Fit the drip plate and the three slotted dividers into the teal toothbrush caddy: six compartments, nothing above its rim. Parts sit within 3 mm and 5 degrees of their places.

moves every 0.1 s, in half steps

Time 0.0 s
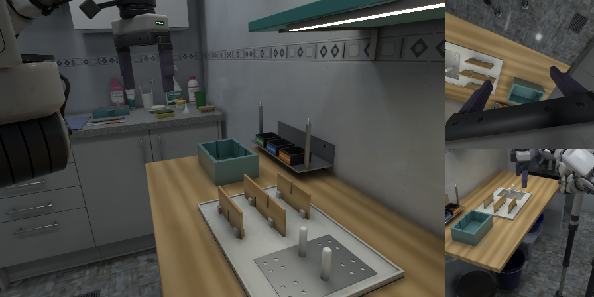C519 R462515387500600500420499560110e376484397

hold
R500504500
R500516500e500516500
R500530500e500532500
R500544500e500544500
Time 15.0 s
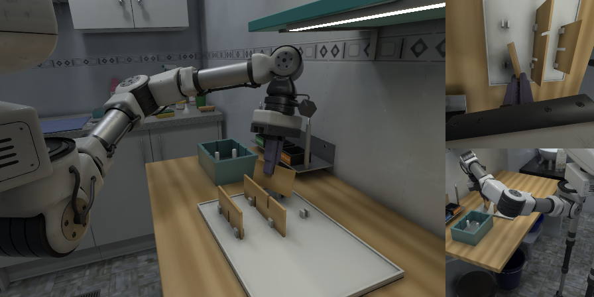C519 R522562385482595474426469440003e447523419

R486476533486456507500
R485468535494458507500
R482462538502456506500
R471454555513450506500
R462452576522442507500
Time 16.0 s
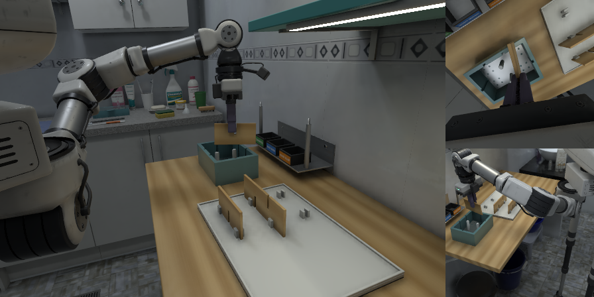C519 R502548422500600491511491401003e417512416

R450518580520456501500
R461518561513466502500
R473516542509476501500
R486510520504486501500
R494504507
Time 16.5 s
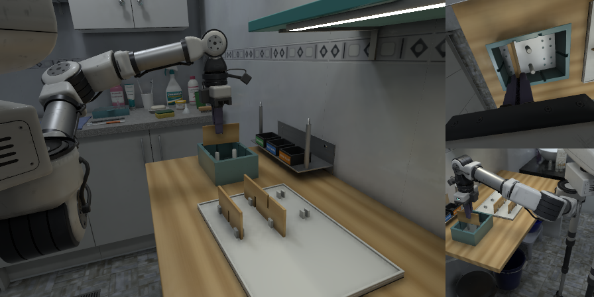C519 R495551434500600500534500406003e409513414

R500500500
hold
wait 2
R501500497499500503500
R502500495
R503502497499502504500
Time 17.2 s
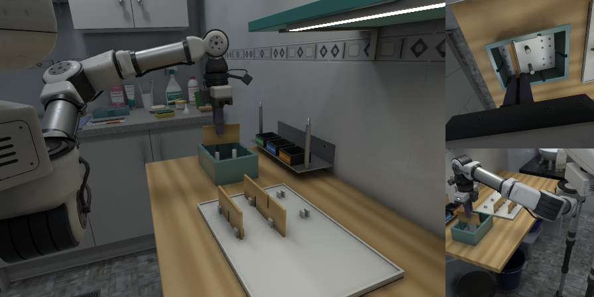C519 R495552433499600500534500406003e409513414

R502504499498502507500
R500508500
R500512500
R503510501
R504508501501500497500
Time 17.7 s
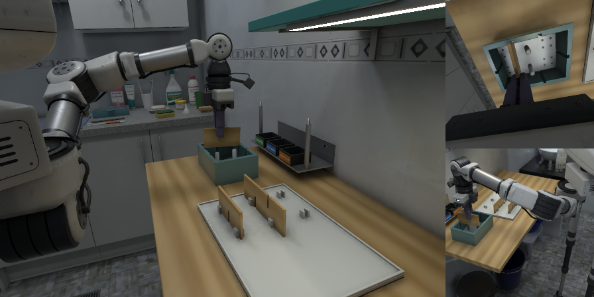C519 R495554434496600499533500406003e411513415

R502512499502500495500
R497518499503500490500
R497530499502500489500
R497538499503500490500
R497542499
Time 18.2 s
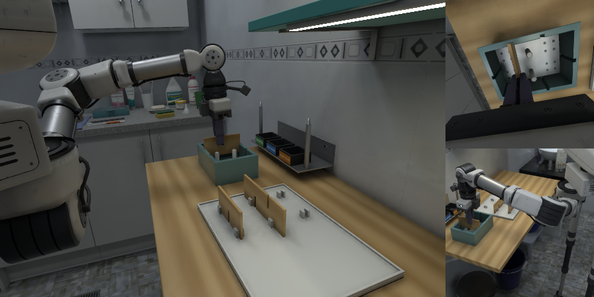C519 R495561433503600502534501406003e406517415

R499542498499500498500
R500536500499500498500
R500528500
R499516498
hold
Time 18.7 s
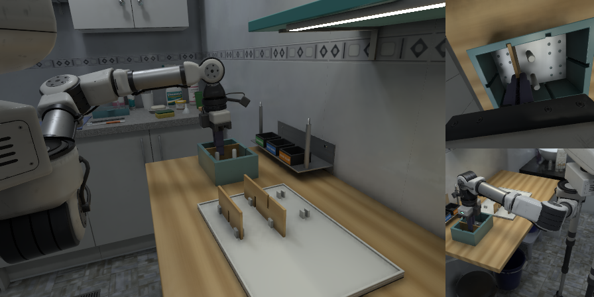C519 R495567433504600502534500406003e404520416

hold
R500504500500500500510
R500504500500500500509
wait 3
R500500500
R500486500
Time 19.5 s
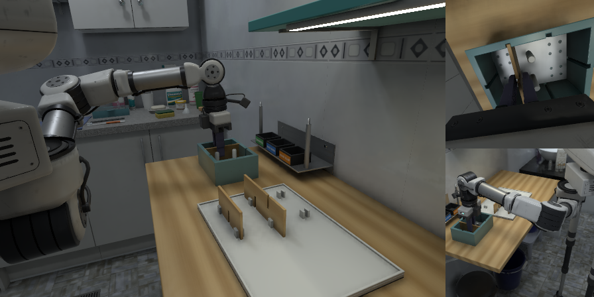C519 R495568433504600502534500406012e404520416

R500468500
R501452497500502500500
R503444490499506498500
R509452473496518495500
R516472451495532491500
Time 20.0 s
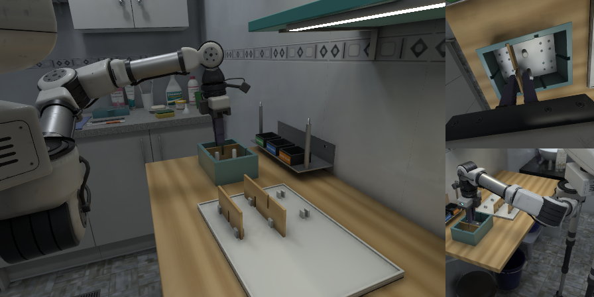C519 R496557431506600501528499404012e405517415

R525490429493548488517
R533498409491558482500
R535502398491566480500
R535504393491568480500
R535504393489568481500
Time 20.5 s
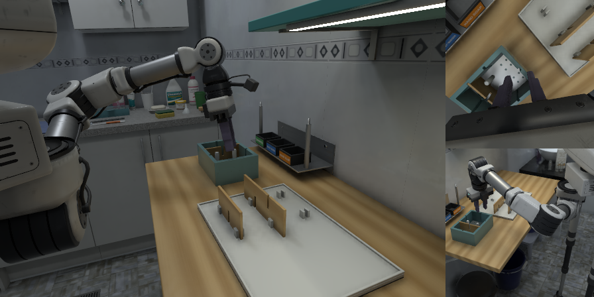C519 R504556408518598488476492403029e407525419

R534502394489568481500
R532502395488568479500
R531504393488568479500
R532506395489566481500
R530508395491566480500
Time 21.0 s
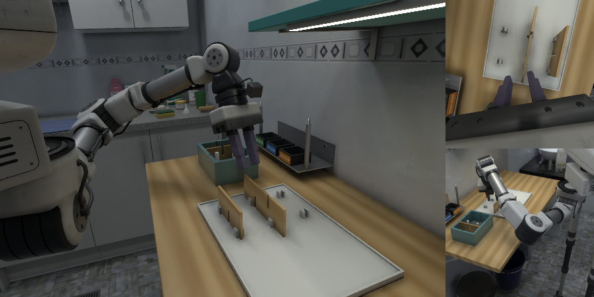C519 R512557381521592467424494435029e420538425

R525508410491558482500
R518506432493544488500
R511504460495526493500
R506502481
R501502496499502498500
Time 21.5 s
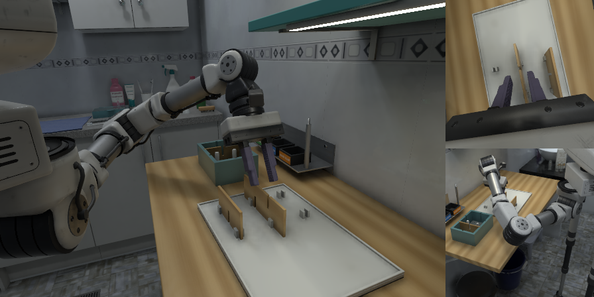C519 R517559366516588456407500464029e432545426

R500500500
hold
hold
R500512500515500505500
R498526501530500512500
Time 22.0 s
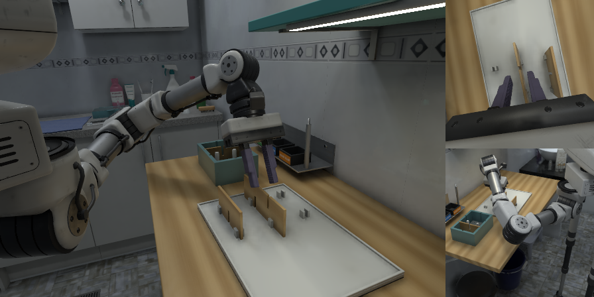C519 R517560366515591462406500465029e433543426

R499532498538500516500
R500530500540500515500
R497530499544500516500
R497530499546500515470
R500522500531500510500
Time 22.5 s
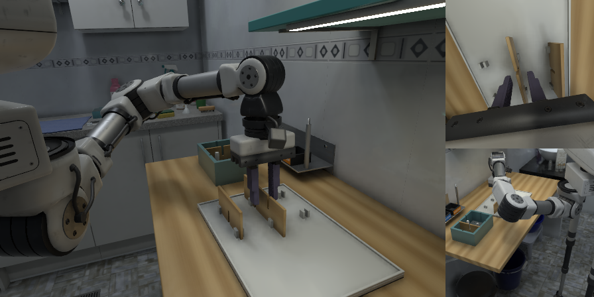C519 R516568365501600498406500465028e444526421

R500514500
hold
hold
R500502500
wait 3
R500484500
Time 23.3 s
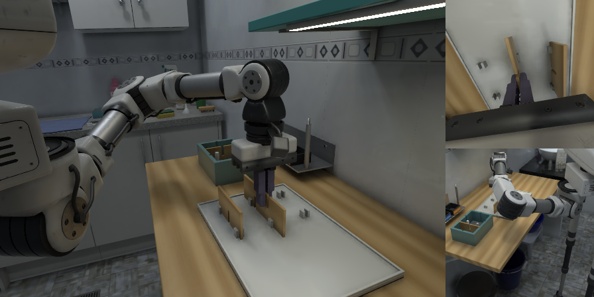C519 R516569365500600500407500464004e446524420

R499466503
R492466507502502493500
R483478513505504485500
R476478517510508479500
R475472520511510477500
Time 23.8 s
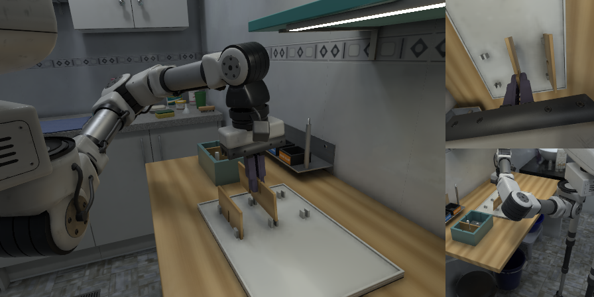C519 R513561368511599505406512469004e439522420

R477466525510512479500
R479464531508510486500
R478460544507508491500
R475456560507506495500
R471460583504504501500
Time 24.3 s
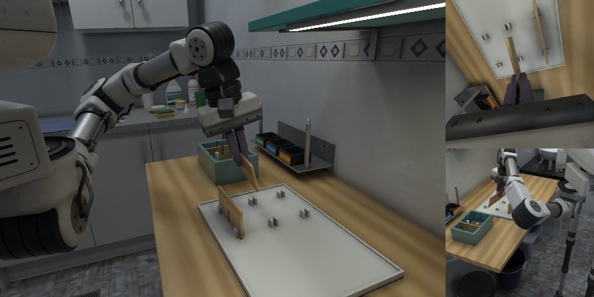C519 R506551379522597510405523477004e424524422

R471468600499500504500e428496490
R474480610495496510500e436490487
R479486612493494515500e461492491
R487498611492492518500e479480489
R492506612492490520500e492476490
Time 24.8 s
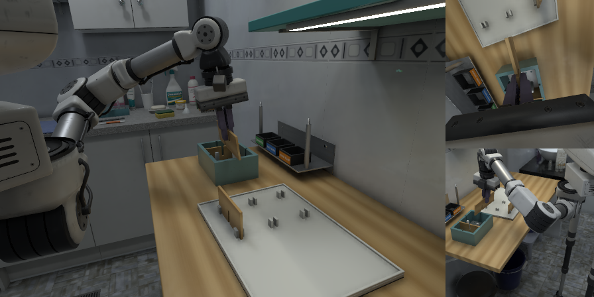C519 R501547407510599504405511472004e412523419

R493512603494490517500
R496518589495492515500
R499520566497494510500
R499516545498496507500
R500510523
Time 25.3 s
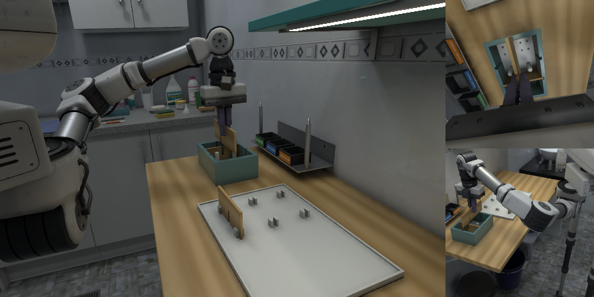C519 R499551426500600500406500467004e414523420

hold
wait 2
R500500500
hold
R501502502504500501500
R501504502508498504500
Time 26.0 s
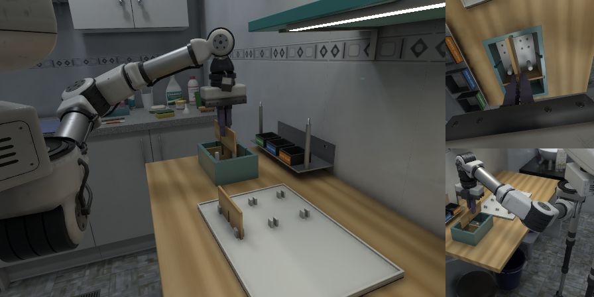C519 R499551426500600501406500467004e414523420

R502508499508498504500
R501510497505500502500
R499512498
R500512500
R501510497
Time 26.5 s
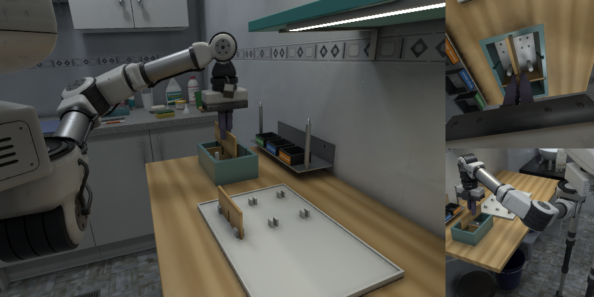C519 R499554426498600505406500466004e414523420

R501508497
R501512497497500499500
R500518500495500498500
R498528501492500496500
R499536503493500498500e487508500
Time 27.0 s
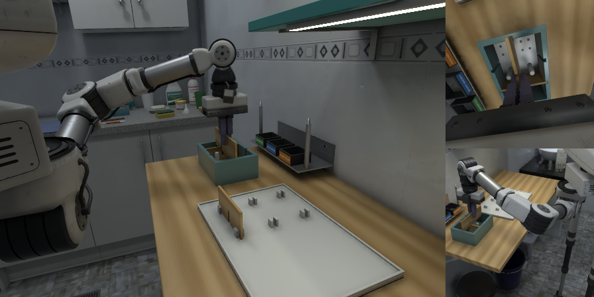C519 R500558426499600502406500466004e413526421

R501542502e485492495
R500542500e488494496
R499536498499500498500e489508500
R500528500
R500516500
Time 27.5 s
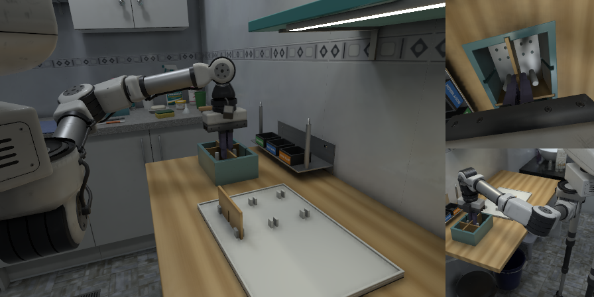C519 R500568426500600500406500466004e411527420

hold
hold
R500502500500500500510
R500502500500500500509
hold
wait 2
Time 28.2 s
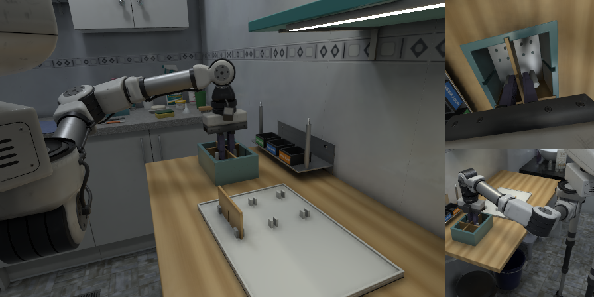C519 R500569426500600500406500466013e411527420

hold
R500488500
R500468500
R499448498
R497440492
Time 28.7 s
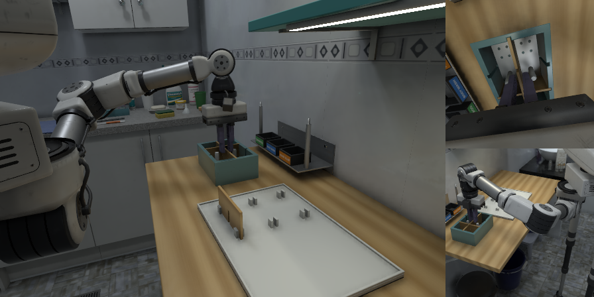C519 R499561426500600500406501466013e411524420

R497446474500500500517
R493460445499500498500
R487474418499500496500
R484488399498498494500
R485498388498498494500
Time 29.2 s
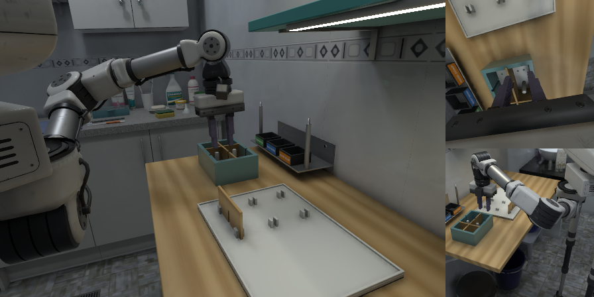C519 R497554407504600500406503465030e409519417

R486504386498498494500
R488506385
R491510384
R500514385497500503500e546494509
R508518388498500507500e573496514
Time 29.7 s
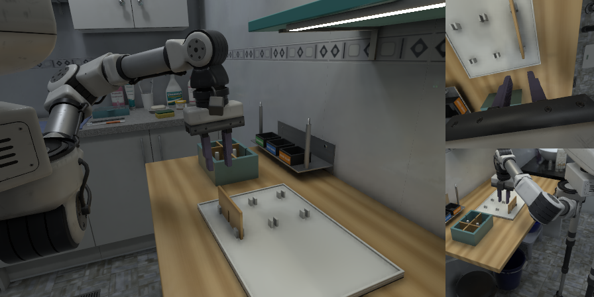C519 R496556378504600499406504465030e411515416

R512522406499500509500e587504515
R512520429500500506500e574504509
R510514458499500504500e549502506
R506508483
R502502495
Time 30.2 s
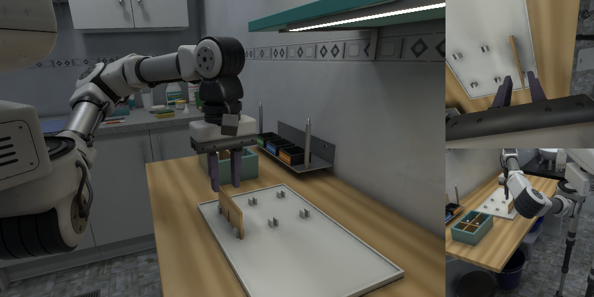C519 R498560365500600500406500465030e426515418

hold
hold
R500516500
R498532501
R498542501
R498538501500500500470
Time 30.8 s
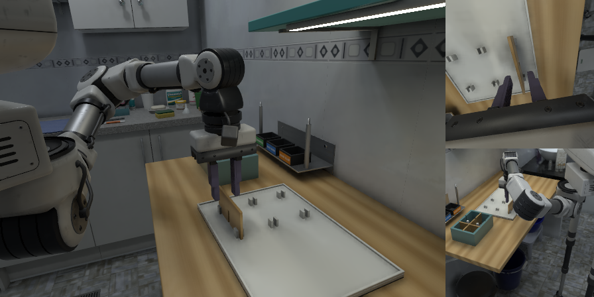C519 R498565365500600500406500465030e426517419

R498528501
R498516501
R500506500
hold
hold
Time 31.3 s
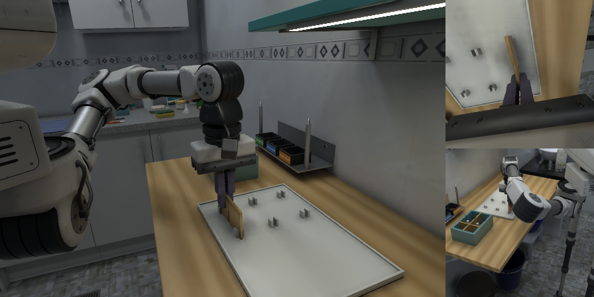C519 R498569365500600500406500465004e426519420

hold
hold
R500480500
R499458504500496500500
R497442516499484496500
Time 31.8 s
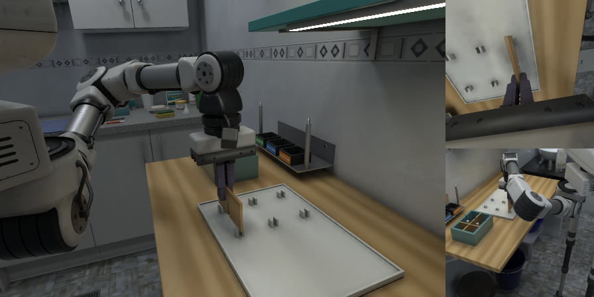C519 R498564366500600500407500463004e425517419

R496442531498470494500
R495446555497452492500
R493452575497436491500
R494460588495426493500e440512494
R496468593497424497500e458512496
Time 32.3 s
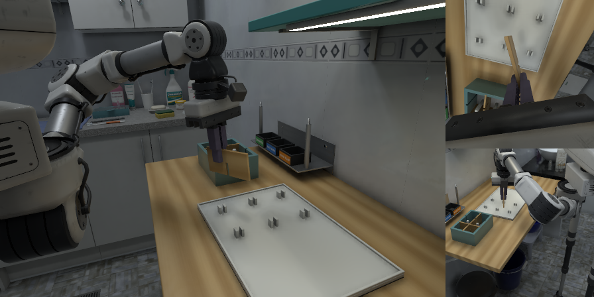C519 R496551383508600498438503422004e411515416

R499478596497424503500
R498482599498424507500
R500490600499426509500e492484490
R502500599499426509500e507500502
R506510592501430508500e510500503
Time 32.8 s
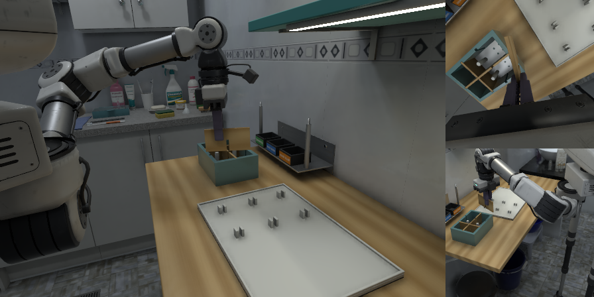C519 R496548408502600499500499400004e407513414

R507516583500436506500
R505518566501450504500
R505518547500464500500
R503512525502480499500
hold
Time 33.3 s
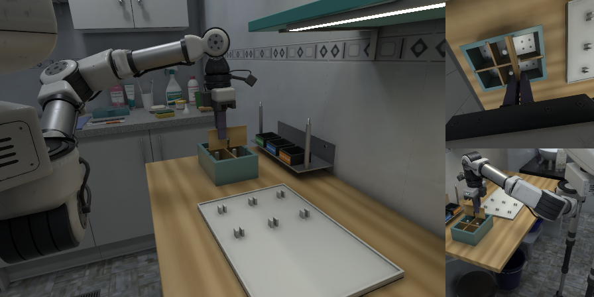C519 R497552421500600500534500406004e408512414

hold
hold
R501500496498502505500
R501500496496502512500
R501504497496500512500
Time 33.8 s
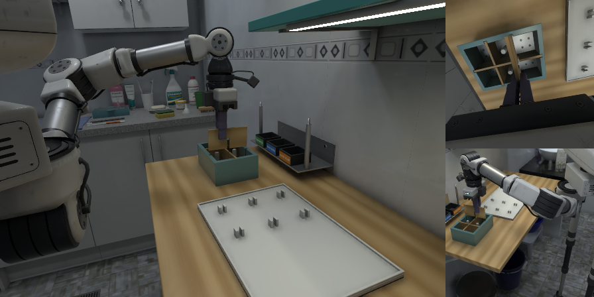C519 R497552420495600498533500406004e410511414

R502510499497500510500
R502512499
R502512499
R502510499
R503510501501500497500
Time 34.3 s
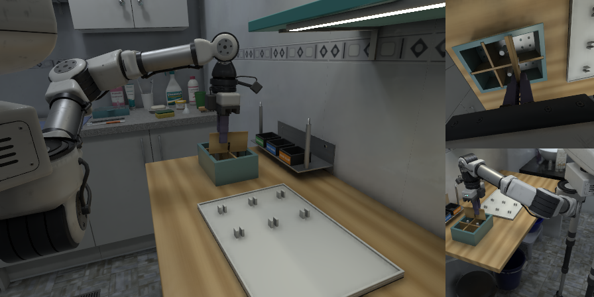C519 R497554420492600498533500406004e413512414

R502512499502500493500
R499518498503500490500
R497530499503500490500
R497540499503500490500
R497544499
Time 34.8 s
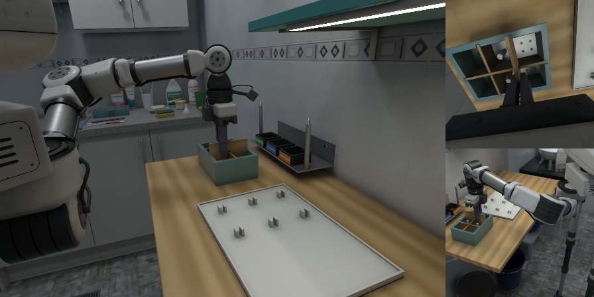C519 R497562420500600500534500406004e408515415

R499542498
R500536500
R500528500
R499516498
hold
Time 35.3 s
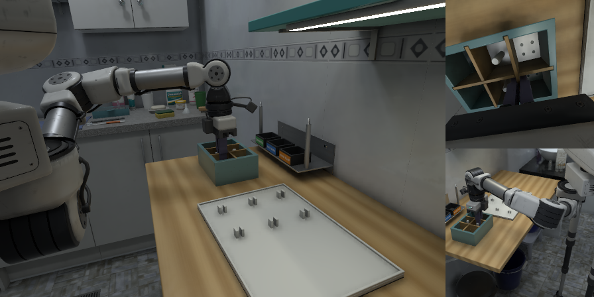C519 R497568420501600501534501406004e406519416

hold
R500504500498500501510
R500504500498500501509
hold
hold
R499496498
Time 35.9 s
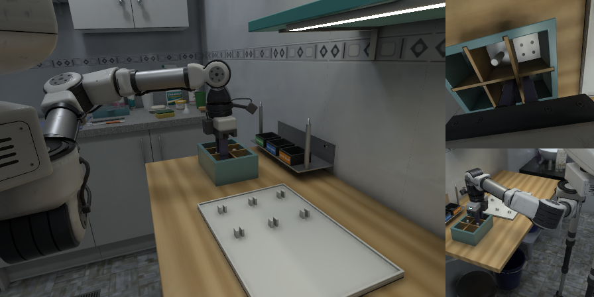C519 R497569420500600500534500406013e406519416

R500482500
R500464500
R500442500
R496426495
R487422483e501490496
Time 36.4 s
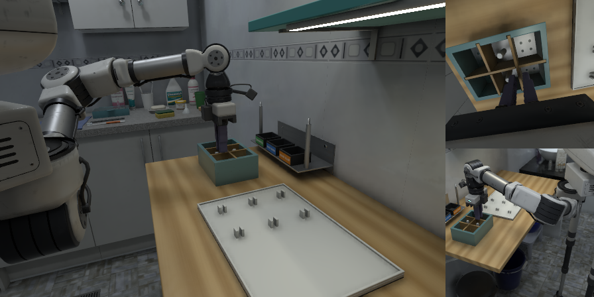C519 R496558420500600500534500406013e407515414

R477428472500500500540e490500497
R467436461500500500540e479492490
R460442455501500502540
R466454459501500502540
R477470472500500500540
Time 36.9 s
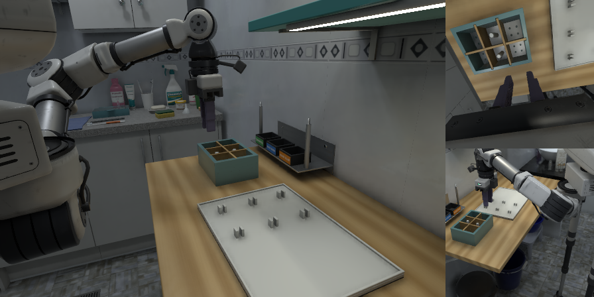C519 R489542410500600501533501406034e402511411

R489486487498500501540
R496496495498500501540
R502500499500500500540
R503500501500500500532
R500500500
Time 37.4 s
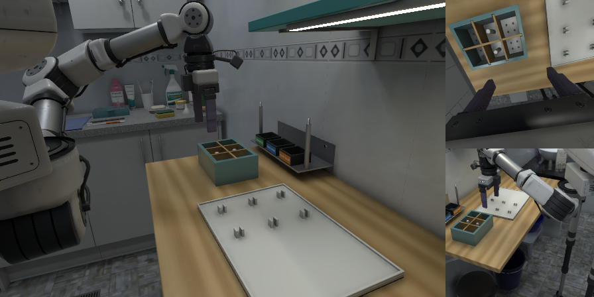C519 R487540408500600500534500406106e401511411

hold
hold
hold
hold
hold
